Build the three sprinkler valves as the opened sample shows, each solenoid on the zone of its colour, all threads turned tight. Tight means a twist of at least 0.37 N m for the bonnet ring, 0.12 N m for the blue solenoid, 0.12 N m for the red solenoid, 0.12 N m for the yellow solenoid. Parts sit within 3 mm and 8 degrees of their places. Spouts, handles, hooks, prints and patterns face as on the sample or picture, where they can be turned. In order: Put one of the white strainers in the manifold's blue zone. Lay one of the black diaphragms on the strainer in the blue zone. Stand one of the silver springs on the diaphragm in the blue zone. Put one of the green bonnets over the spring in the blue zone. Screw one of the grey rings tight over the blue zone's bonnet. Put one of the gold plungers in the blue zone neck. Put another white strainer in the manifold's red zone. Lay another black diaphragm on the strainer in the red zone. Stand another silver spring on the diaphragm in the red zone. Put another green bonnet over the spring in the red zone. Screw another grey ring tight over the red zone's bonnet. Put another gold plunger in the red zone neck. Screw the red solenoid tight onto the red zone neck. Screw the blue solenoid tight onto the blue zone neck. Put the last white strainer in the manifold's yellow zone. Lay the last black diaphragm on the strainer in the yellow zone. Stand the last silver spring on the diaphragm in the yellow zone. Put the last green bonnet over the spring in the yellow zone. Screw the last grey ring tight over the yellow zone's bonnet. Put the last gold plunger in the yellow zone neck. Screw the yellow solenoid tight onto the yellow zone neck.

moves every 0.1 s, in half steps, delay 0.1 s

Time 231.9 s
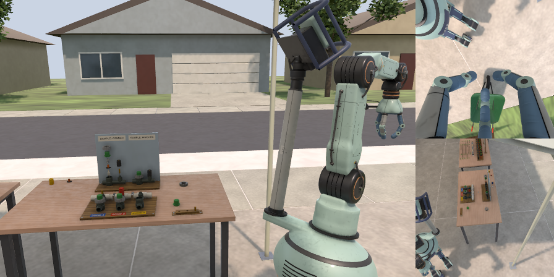C514 R687574577500600500574500567035t500475646i522512646m479513647e622509518

B553503521
B555503522
B558503523
B560503523
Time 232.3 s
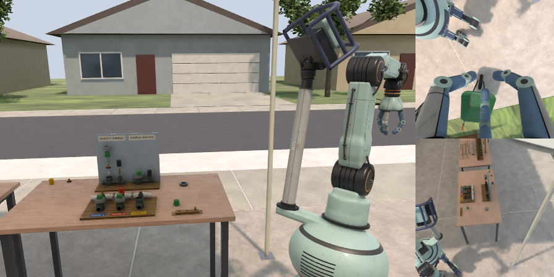C514 R698574596500600500570500571035t500475646i522512646m479513647e634509531

B562503524
B564503525
B567503526
B569504527
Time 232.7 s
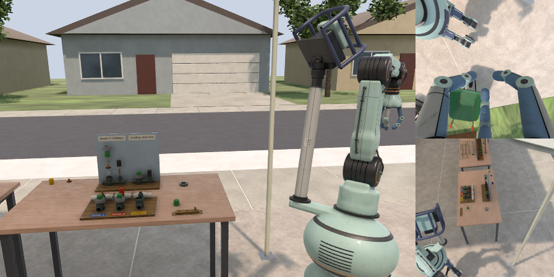C514 R711574620500600500564500576035t500475646i522512646m479513647e653509551

B570504528
B570504528
B571504528
B573504528
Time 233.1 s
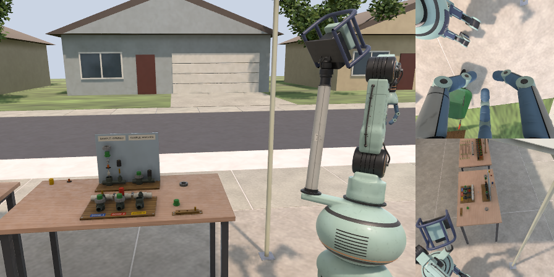C514 R724574650500600500558500582035t500475646i522512646m479513647e671509575

B575504529
B575504530
B574504530
B575504529
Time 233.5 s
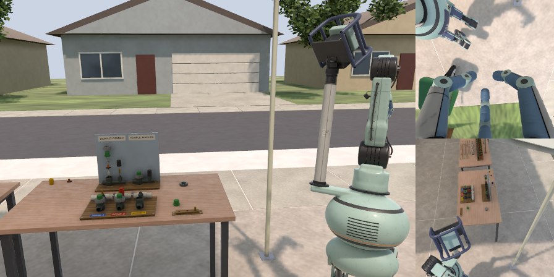C514 R735574683500600500550500587035t500475646i522512646m479513647e689509603

B576504530
B576504530
B575504529
B573504528
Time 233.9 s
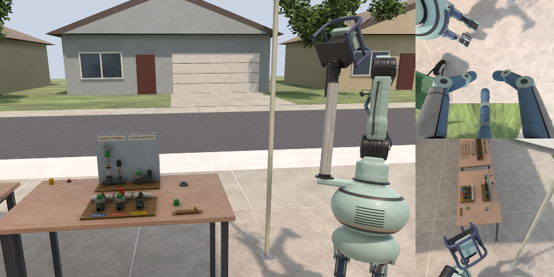C514 R743574720500600500541500591035t500475646i522512646m479513647e707509640

B572504528
B573504529
B572504529
B570504528
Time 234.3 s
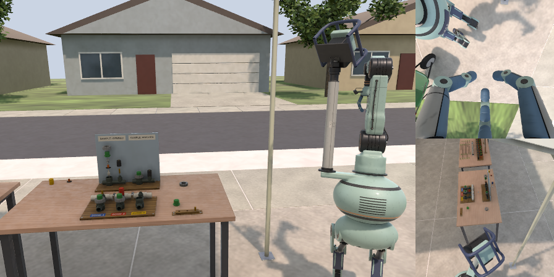C514 R747574753500600500533500594035t500475646i522512646m479513647e719509670

B568504526
B566503525
B564503525
B563503525
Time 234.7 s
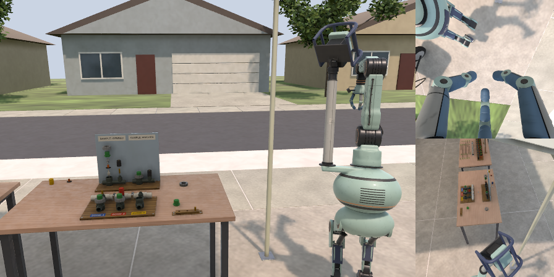C514 R749574780500600500526500597035t500475646i522512646m479513647e725509692

B560503524
B559503523
B556503522
B553503521
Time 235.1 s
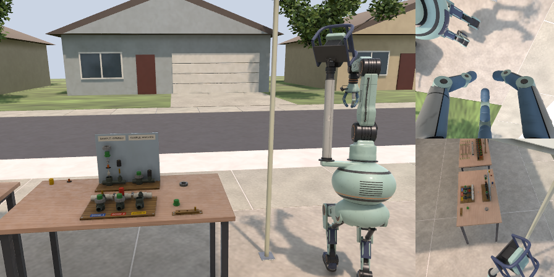C514 R748574807500600500519500598035t500475646i522512646m479513647e731509718

B550502520
B548502519
B544502517
B541502516
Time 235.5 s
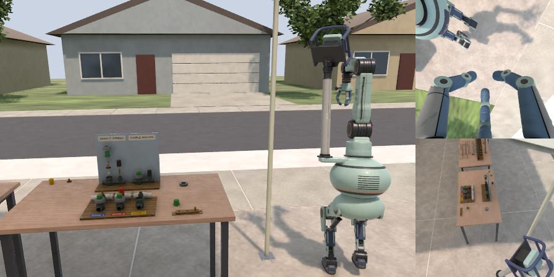C514 R746574830500600500513500599035t500475646i522512646m479513647e734509740

B538502515
B535501514
B531501512
B527501511
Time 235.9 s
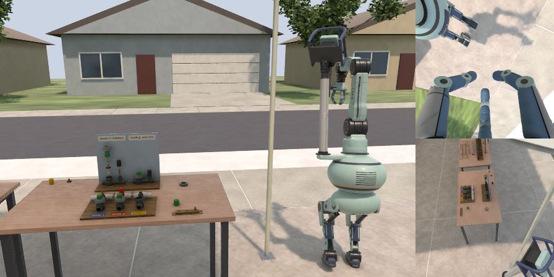C514 R743574848500600500508500600035t500475646i522512646m479513647e736509760

B524501509
B520501508
B517500507
B513500505
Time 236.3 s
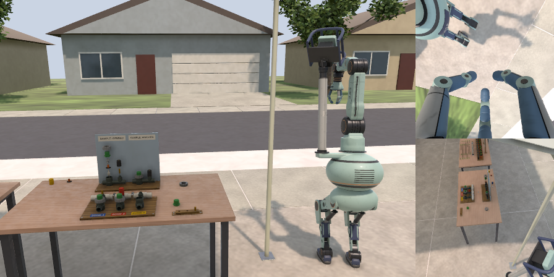C514 R741574857500600500506500600035t500475646i522512646m479513647e736509770

B509500503
B505500502
hold
B503500503
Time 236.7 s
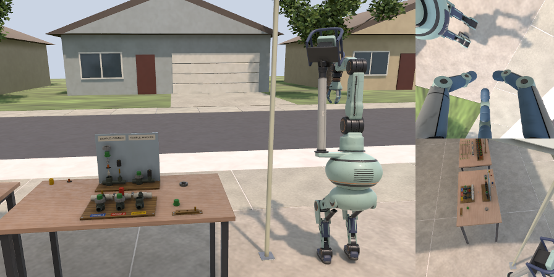C514 R741574860500600500505500600035t500475646i522512646m479513647e737509772

B507500508
B512500513
B516500517
B520499521
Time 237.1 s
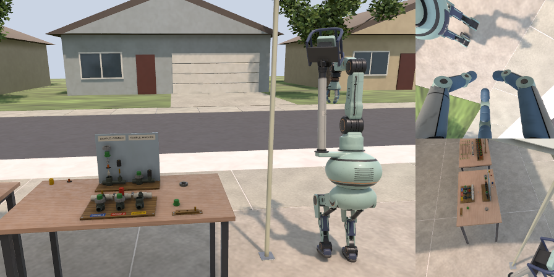C514 R738574864500600500501500600035t500475646i522512646m479513647e737509777

B524499525
B528499530
B531499534
B535500537
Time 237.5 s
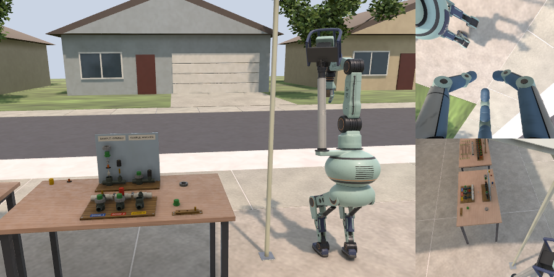C514 R732574875500600500494500600035t500475646i522512646m479513647e738509785

B539500542
B543500546
B546500550
B549500553
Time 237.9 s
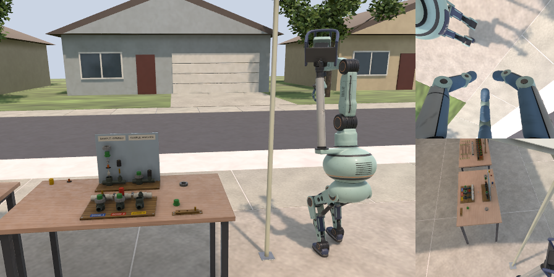C514 R720574891500600500481500598035t500475646i522512646m479513647e737509802

B552500556
B555500559
B557500562
B560500565
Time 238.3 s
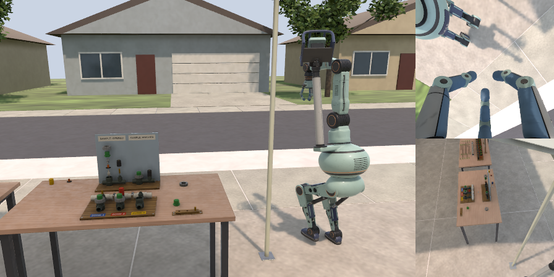C514 R701574909500600500464500593035t500475646i522512646m479513647e733509825

B564501568
B565501570
B567501573
B569501574
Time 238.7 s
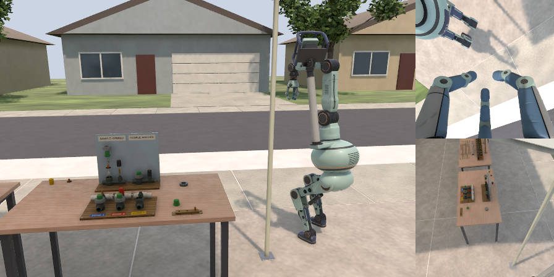C514 R673574927500600500445500583035t500475646i522512646m479513647e724509851

B570502575
B571502577
B573502579
B575502580
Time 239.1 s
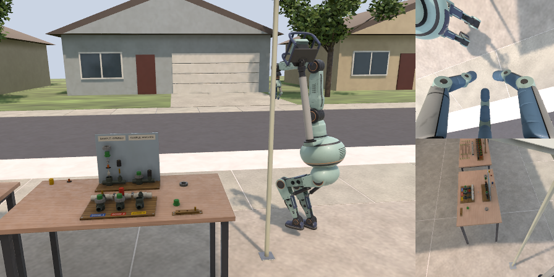C514 R635574940500600500425500566035t500475646i522512646m479513647e701509882

B574501580
B575502581
B575502581
B575502581
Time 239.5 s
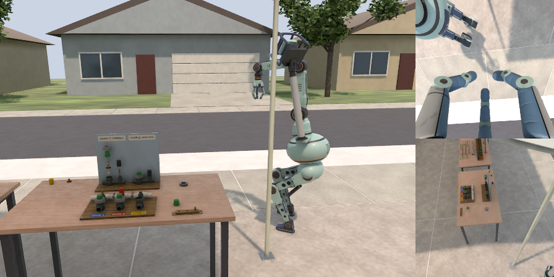C514 R597574943500600500411500546035t500475646i522512646m479513647e675509903

B574502580
B573501579
B573501579
B573502579
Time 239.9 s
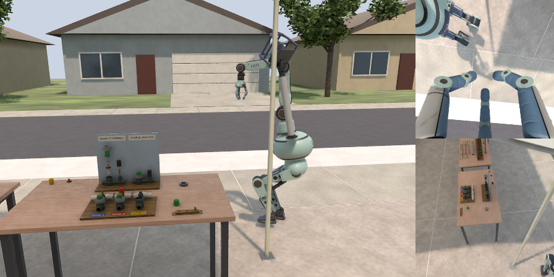C514 R561574937500600500403500523035t500475646i522512646m479513647e646509917

B571502576
B570501576
B568501574
B566501571
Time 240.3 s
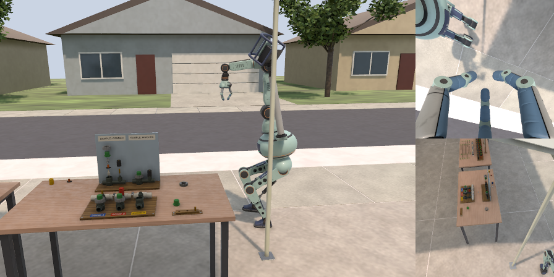C514 R531574925500600500400500502035t500475646i522512646m479513647e623509923

B563501567
B560501565
B559500564
B556500560
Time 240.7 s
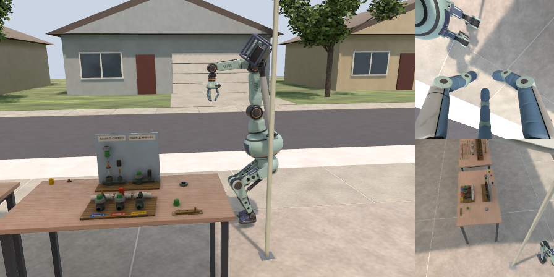C514 R502574905500600500402500479035t500475646i522512646m479513647e588509923

B554500558
B551500555
B548500552
B544500547
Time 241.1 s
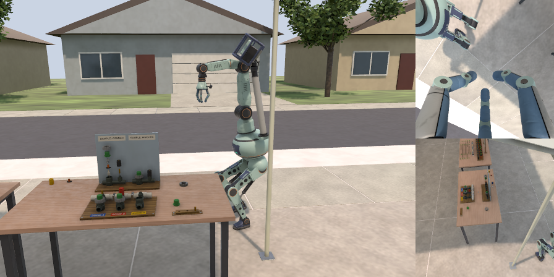C514 R484574886500600500407500463035t500475646i522512646m479513647e566509918

B541500544
B536499539
B532499535
B529499531
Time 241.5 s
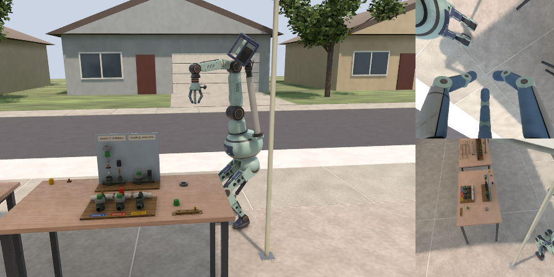C514 R473574870500600500412500452035t500475646i522512646m479513647e551509912

B526499528
B521500523
B517500519
B513499514
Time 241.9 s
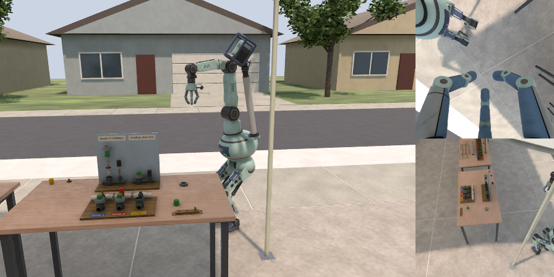C514 R468574860500600500416500446035t500475646i522512646m479513647e542509908

B509499509
B505500505
hold
hold
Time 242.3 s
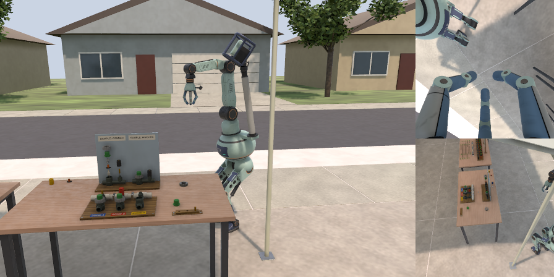C514 R467574858500600500417500444035t500475646i522512646m479513647e539509907

hold
hold
hold
hold
hold
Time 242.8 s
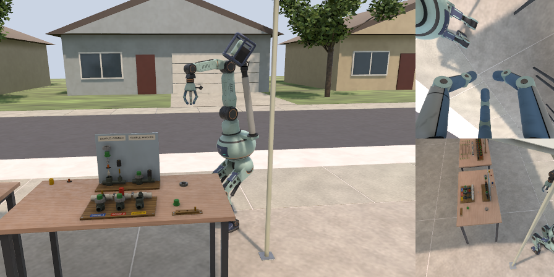C514 R467574858500600500417500444035t500475646i522512646m479513647e540509907

B501500501
B505499504
B511498509
B518497514
B524496519
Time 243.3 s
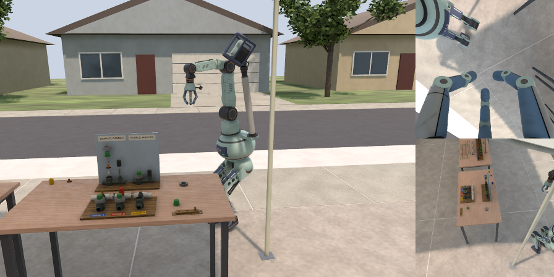C514 R466574856500600500418500443035t500475646i522512646m479513647e538509906

B529496523
B534495528
B540494533
B545494536
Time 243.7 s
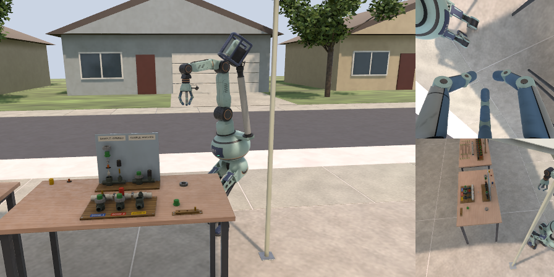C514 R458574846500600500422500438035t500475646i522512646m479513647e526509901

B550494539
B553493543
B558493547
B561492549
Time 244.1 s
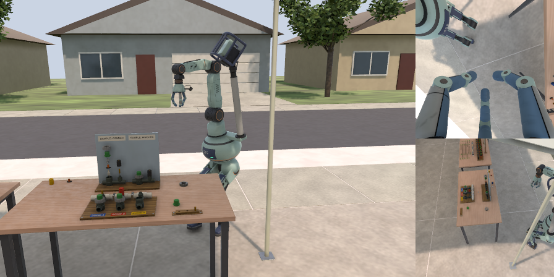C514 R446574827500600500430500429035t500475646i522512646m479513647e508509890

B563492550
B566492553
B568492556
B571492558
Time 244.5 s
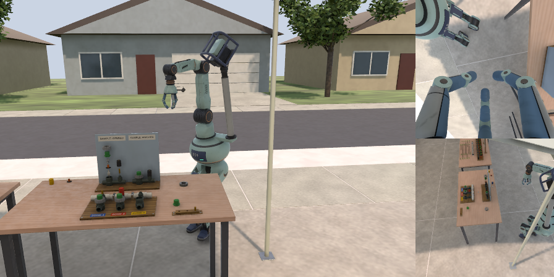C514 R435574801500600500442500419035t500475646i522512646m479513647e486509872

B571492557
B572492557
B573491558
B571491557
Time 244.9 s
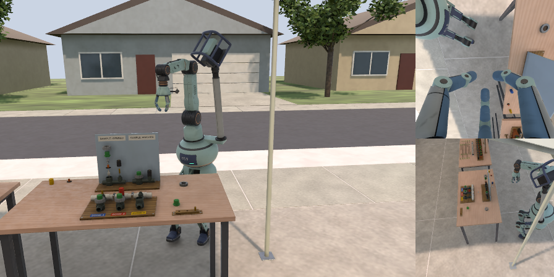C514 R427574769500600500457500410035t500475646i522512646m479513647e464509848

B572492558
B570492557
B568492555
B565492552
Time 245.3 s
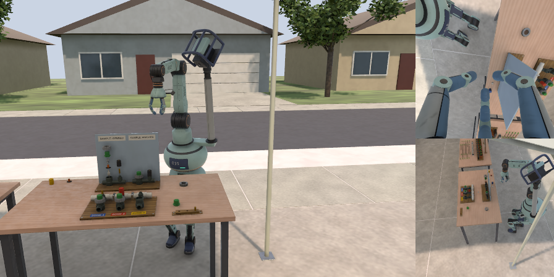C514 R425574736500600500474500403035t500475646i522512646m479513647e448509821

B563492551
B559493548
B556493546
B552493542
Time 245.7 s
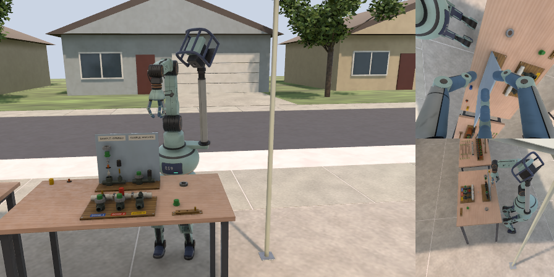C514 R428574704500600500491500400035t500475646i522512646m479513647e436509789

B547494537
B542494533
B537494530
B532495526
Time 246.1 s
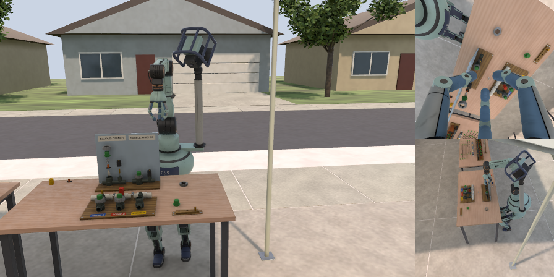C514 R433574686500600500501500400035t500475646i522512646m479513647e432509774

B526496521
B521497517
B514498512
B509499507
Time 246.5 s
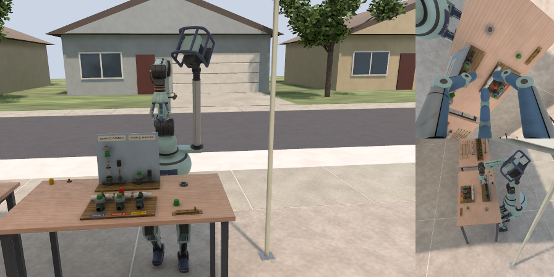C514 R437574674500600500508500400035t500475646i522512646m479513647e430509761

hold
hold
hold
hold
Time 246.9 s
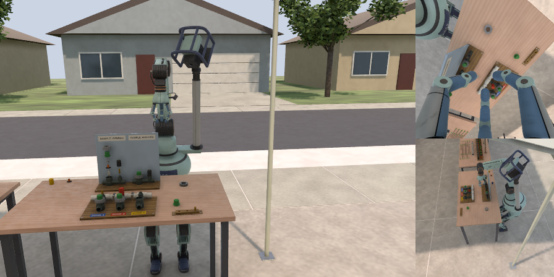C514 R438574672500600500509500400035t500475646i522512646m479513647e430509759

hold
R496502498t500499500i500501500m499500500
R486502498
R468508493500498500500
